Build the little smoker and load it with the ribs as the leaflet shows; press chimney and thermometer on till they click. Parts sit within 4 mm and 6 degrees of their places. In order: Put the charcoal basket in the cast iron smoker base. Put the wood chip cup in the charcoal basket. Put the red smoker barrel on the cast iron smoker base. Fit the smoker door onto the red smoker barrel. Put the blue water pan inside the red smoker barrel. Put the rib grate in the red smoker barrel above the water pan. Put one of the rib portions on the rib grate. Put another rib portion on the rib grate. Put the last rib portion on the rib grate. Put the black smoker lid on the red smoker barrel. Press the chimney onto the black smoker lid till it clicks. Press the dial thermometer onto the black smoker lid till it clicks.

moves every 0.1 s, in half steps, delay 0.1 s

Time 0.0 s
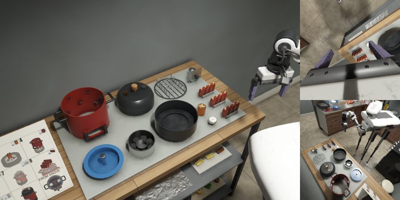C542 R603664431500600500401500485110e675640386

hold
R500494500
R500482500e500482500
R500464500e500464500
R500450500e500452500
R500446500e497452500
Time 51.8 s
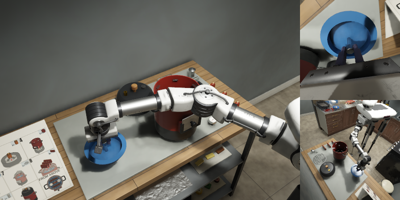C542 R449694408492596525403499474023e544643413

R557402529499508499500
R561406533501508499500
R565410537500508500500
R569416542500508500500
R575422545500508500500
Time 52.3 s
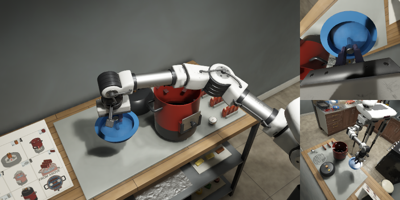C542 R464670417494597525402499480023e556630423

R578428548500508500500e564466542
R582434552500508500500
R585442555499510499500
R589450559500510497500
R590458561500508500500
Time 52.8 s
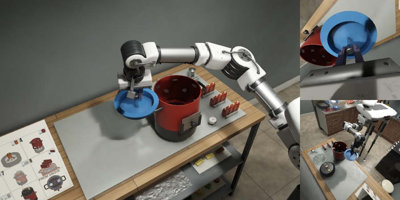C542 R485654429496597526401499488023e575622433

R593468564500508500500
R594478565500508500500
R593492566499508499500
R593506566499506499500
R586528562500506500500
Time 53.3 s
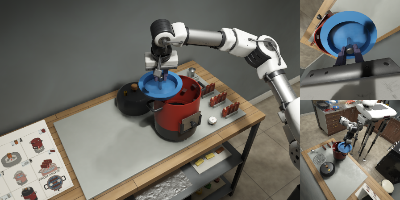C542 R508648446498597526400499494023e598620442

R575546553501506499500
R550560535
R525566518
R508564506500502500500
R503554500
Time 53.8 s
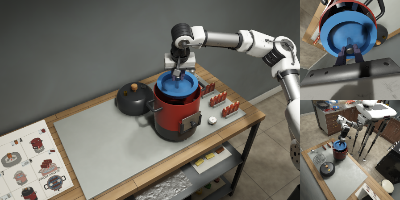C542 R521660456499596527400500497023e610625447

R500530500
R499510499
hold
hold
hold
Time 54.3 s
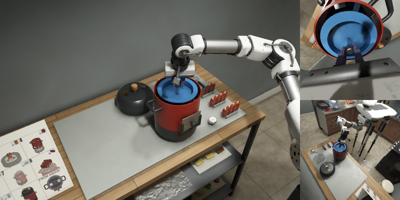C542 R522667456499596527400500498023e611628448

R500510500e500512506
R500520500
R500528500499500501500
R500526500
R501528499
R500530497
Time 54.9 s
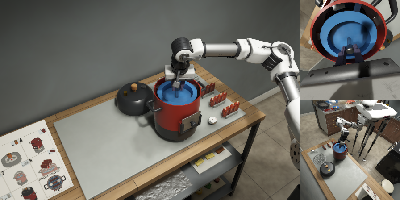C542 R522673456499597526400499498023e612632450

R500536500
R500540500
R501540499
R499536499
R500522500
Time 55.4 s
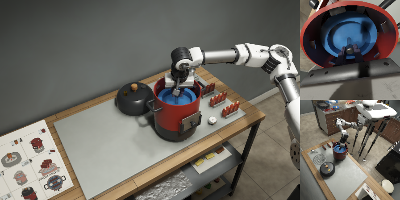C542 R522682456499597526400499498023e612636451

hold
R501504499
hold
hold
R500504500500498500515
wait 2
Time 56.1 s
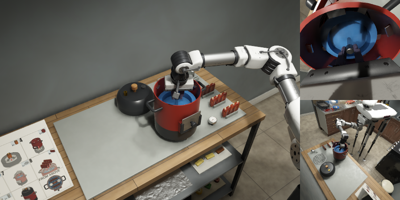C542 R522684456499596526400499498029e612637452

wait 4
R500500500
hold
hold
R500478500
R500454500500502500519
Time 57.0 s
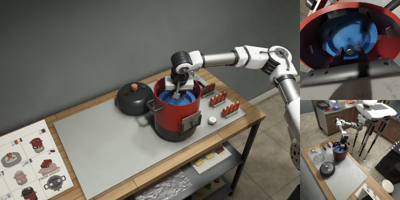C542 R522685456498597526400499498038e612637452

R501430504497510500500
R505418511494518500540
R511408526493528498540
R517410542492534500529
R521434549494528500500
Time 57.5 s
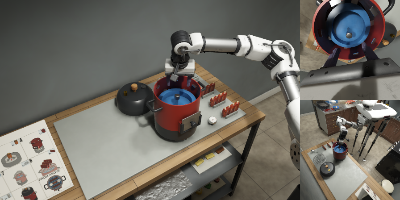C542 R523663460503598521401500515085e610627448

R521460546496520501500
R512484530
hold
hold
hold
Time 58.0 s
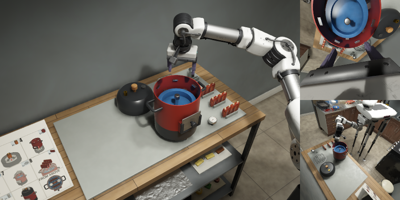C542 R526658467504598519403499524085e611625447

hold
B504501500
B515504500
B531508500
B545512500
B554515500
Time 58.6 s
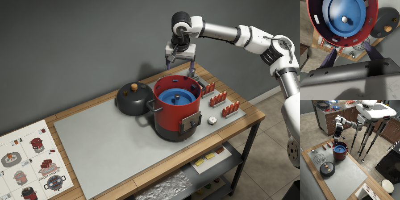C542 R522657473504598520403499524085e605625456

B557515500
B552514500
B542511500
B526507500
hold
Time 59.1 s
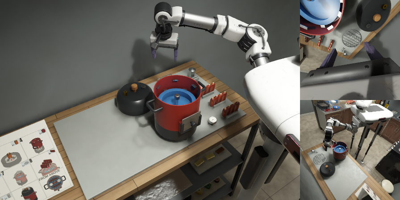C542 R509658495504598519403500524085e594625475

hold
hold
hold
hold
hold
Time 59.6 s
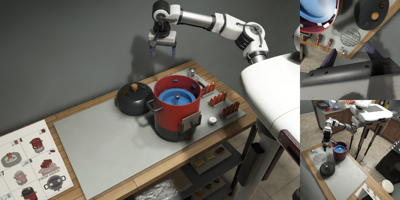C542 R508658496504598519403499524085e593625477

R501498499
hold
hold
hold
R505516511499504501500
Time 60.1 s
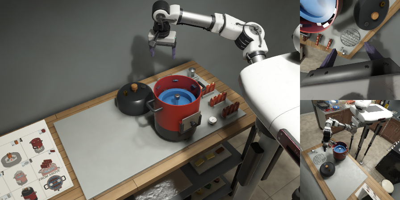C542 R508658497504598519403499524085e593625477

R509534527497510500500
R516558543496520501500
R517570553494526503500
R520578556493532504500
R520580556491534503500
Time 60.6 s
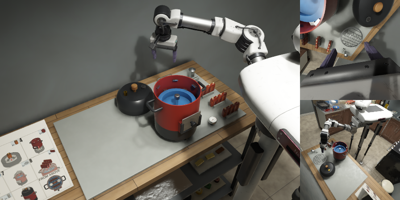C542 R511670506505599515407499538085e595633480

R520578553493536504500
R517576550493536504500
R517574547494534505500
R516576546494534505500
R517578547493536507500
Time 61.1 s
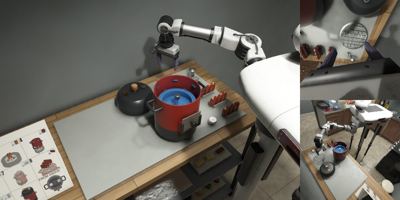C542 R516689519505600506423500564085e597644483

R516584546493536507500
R514586541496532507500
R512586536497528506500
R508572526498522504500
R504554513498514504500
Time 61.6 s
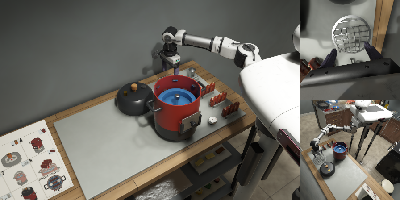C542 R519708528501600500443500582085e598654485

R501530504500506503500
hold
hold
hold
hold
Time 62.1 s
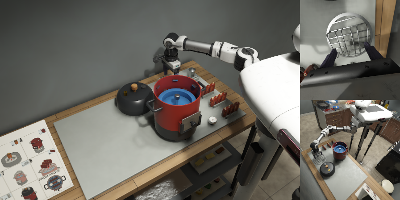C542 R519716530499600500448500586085e599658485

R500518497
R500536497
R500546497
R500540500
R501526499
hold
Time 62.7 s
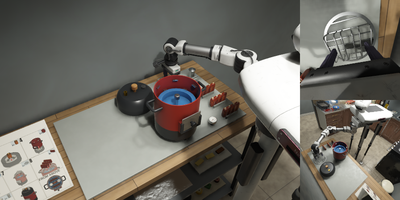C542 R519724530500600500448500586085e599662485

hold
R500500500500500500475
hold
hold
hold
hold
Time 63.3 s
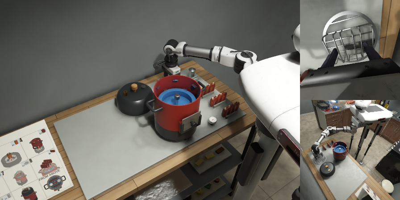C542 R520725530500600500448500586071e599662485

hold
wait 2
R500478500
R500452500
R500420500
R500400497
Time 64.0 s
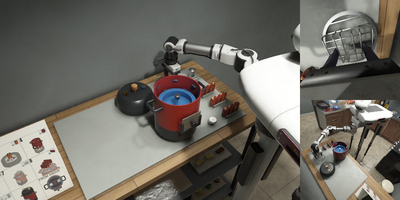C542 R520717530500600500448500585070e599658485

R502388496
R503386492
R506386486
R506388480
R505388473
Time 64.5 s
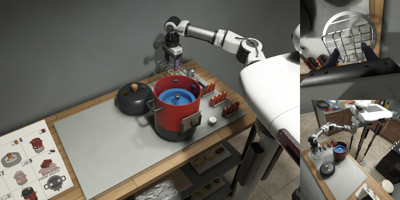C542 R521688527499600500448500585070e600644483

R505392465
R508398454500502497500e509454486
R509404442
R506412428
R505422418
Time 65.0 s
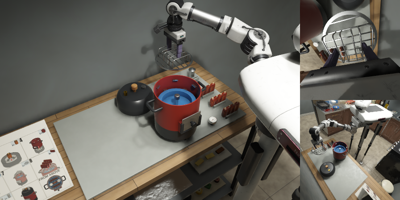C542 R522665516501600500449500586070e601634481

R504436408
R503448401
R499462394
R498472390
R496484388
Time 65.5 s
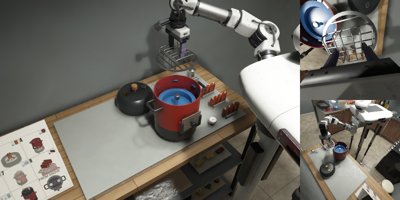C542 R523651489501600501449500586070e607623476

R496494385
R495506387
R493516391
R493530402
R494542421
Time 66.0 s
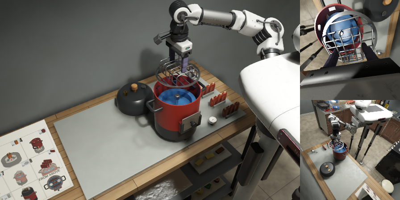C542 R522652464501600501449500586070e608620474

R496548452
R498546480
R499530496
hold
hold
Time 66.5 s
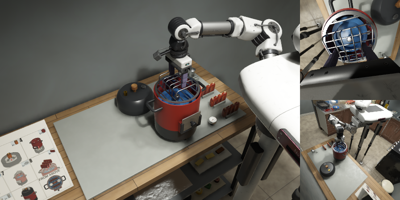C542 R521662455501600500449501586070e608622476

hold
R501504499501500501500
R502510496
R502516496
R501520499
R501524501
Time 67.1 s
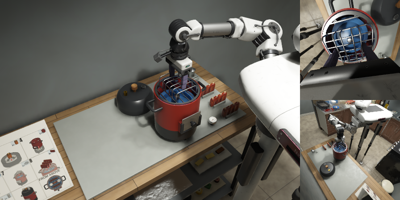C542 R522664455500600501449500586070e608623476

R500524500
R500516500
hold
hold
R500502500501500501512
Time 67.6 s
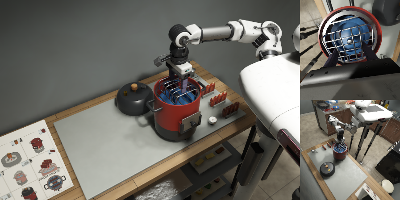C542 R522668455500600500449500586070e608625477

hold
hold
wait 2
R500500500500500500500
R500500500
hold
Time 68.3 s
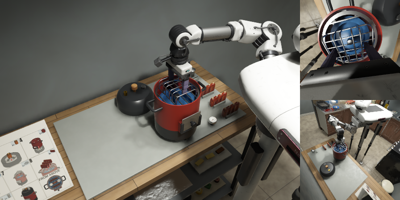C542 R522668455500600500449500586082e609625477

hold
R500480500
R501458501
R508446509
R518450522500500500497
R538464546
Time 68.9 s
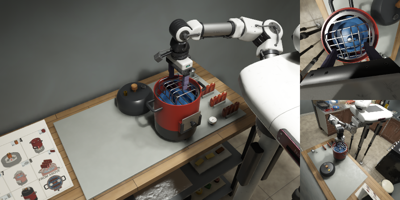C542 R523661456500600501449499586082e610622475

R557482570500500500487
R568506584
R570524586500500500475
R568538584
R565546581500500500488
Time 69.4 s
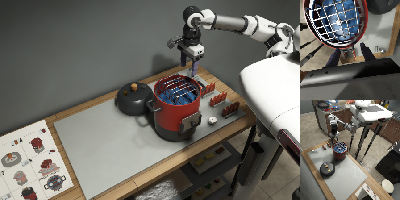C542 R536659472499600500449499586057e623627475

R563554578e561528486
R561560577500500500491e560514479
R560566573e554520482
R557572570
R553578568
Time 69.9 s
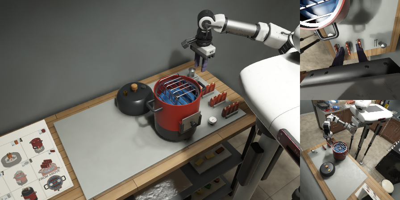C542 R553675494499600500449500586036e641637471

R549582567
R545584559
R542588556
R537592551
R531594542
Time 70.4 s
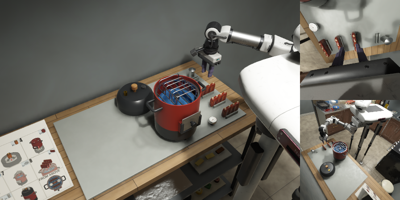C542 R564694508499600500449500586036e646647471

R519580526500498500500
R511560514
R504532504
hold
R500500500
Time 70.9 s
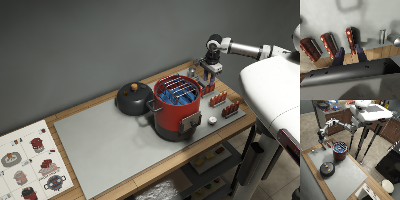C542 R569712515499600500448500585036e649656471

hold
hold
R500510503
R500520506499500499497
R498528507
R497530506501500499500
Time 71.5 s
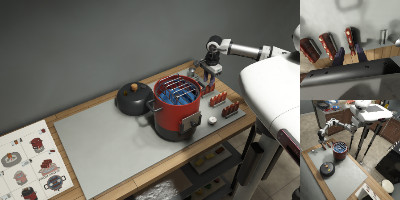C542 R569714515500600500448500585036e648657471

R498534504
R500534500500500500497
R500522500
R500508500500500500497
hold
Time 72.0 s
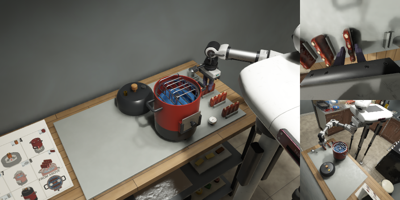C542 R568721516500600499448501585027e647661471

R500500500500500500497
hold
R500502500500500500497
hold
R500500500500500500497
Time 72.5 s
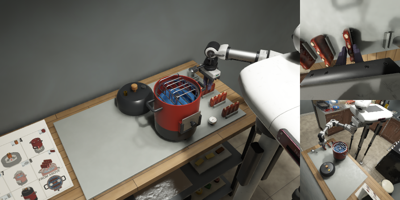C542 R568722516500600500448500585021e647661471

hold
hold
hold
R500480500
R500458500
R499434501
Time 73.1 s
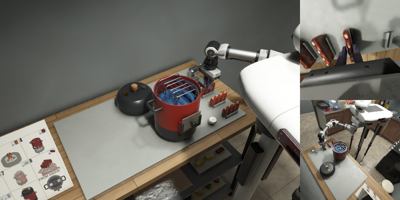C542 R568719516500600500448500585020e647660471

R494420500
R484406498
R475398494e479452506
R464394490e469454510
R456396489500502500500
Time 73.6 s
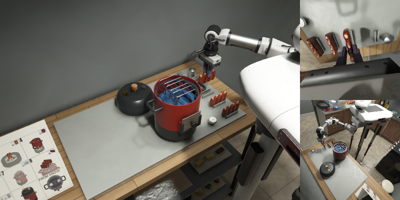C542 R564695515500600500448500585020e643648473

R450400484
R445404480
R439408473
R436412470
R432418463
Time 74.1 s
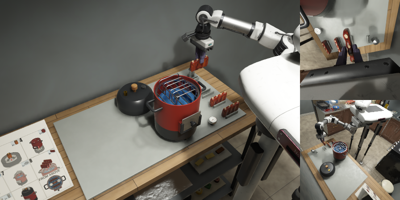C542 R551673510500600500449500586020e634637475

R431424458
R429428451
R428434444
R430442434
R433450426500502500500
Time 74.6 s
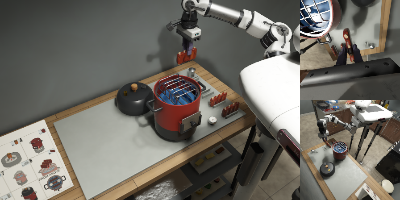C542 R533654498500600499449501586020e618626475

R436458417
R440466410
R449480405
R459492407
R473502421
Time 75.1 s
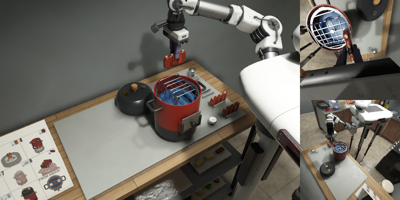C542 R518646473500600500449500586020e604616473

R485510440
R493522466500500500500
R496530487
R500522500
hold
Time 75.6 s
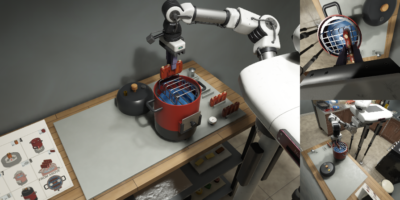C542 R516651465501600500449500586020e603617473

hold
hold
R500500500
R500504500
R500512500500498500500
R500522500
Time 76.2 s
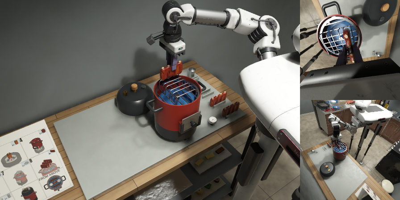C542 R516652465500600500449500586020e603617473

R500528500
R500532500
R500536500
R500536500499500501500
R501536499
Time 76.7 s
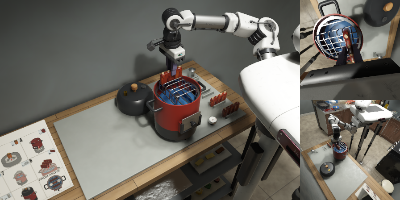C542 R516660465500600500449500586020e604621475

R500526500
R500514500
hold
hold
R500504500500500500513
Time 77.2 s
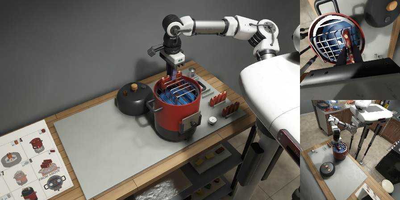C542 R516664465500600499449500586020e604622476

hold
hold
hold
R500498500
hold
hold
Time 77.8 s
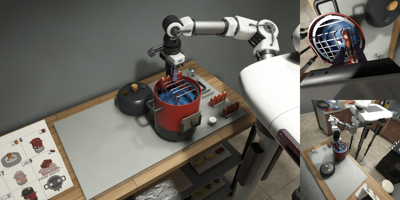C542 R516664465500600499449500586033e605623476

hold
R500480500
R501458501
R510442505
R522442512
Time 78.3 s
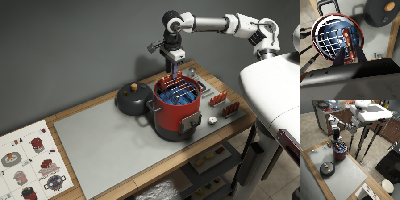C542 R516657465500600499448500586033e604620475

R550456527
R575478542
R593506550
R597526551
R598544548
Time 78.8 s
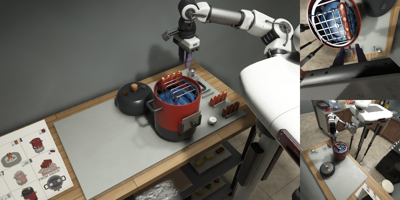C542 R535654475500600500449500586033e622623473

R593554544500500500503
R588564541
R584570539e583546480
R581576536e576522467
R578580534e575522463
